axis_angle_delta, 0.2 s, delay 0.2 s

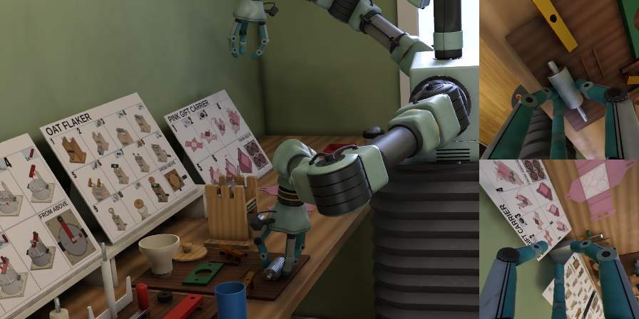R 573 -299 421, 23 -4 -97, -42 90 -13, 42, tips 0 -29 147, 25 15 147, -25 15 147. L 372 287 31, 19 -2 -98, 97 -14 19, 20, tips 0 37 147, 6 -6 148, -7 -6 147. Base. Camera 18 1798 670, 27 -93 -25, -96 -25 -9

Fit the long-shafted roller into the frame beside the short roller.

right position: 0.0 0.0 0.0; gripper: 4.2; thumb: 0.0 0.0 0.0; index: 0.0 0.0 0.0; middle: 0.0 0.0 0.0
left position: 0.1 0.0 0.4; rotation: -0.14 -0.98 -0.16 0.1; gripper: 1.5; thumb: 0.0 -1.9 -0.6; index: -2.1 1.4 -1.6; middle: 1.8 1.2 -1.4
base: 0.0 0.0 0.0
